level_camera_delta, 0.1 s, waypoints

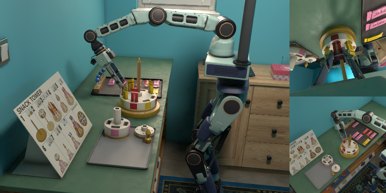R -107 616 1654, 56 82 -13, 23 0 97, 35. Base. Camera 1518, 1 39 92, 100 -2 0

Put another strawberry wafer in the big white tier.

R500514500500500501497 B500500500
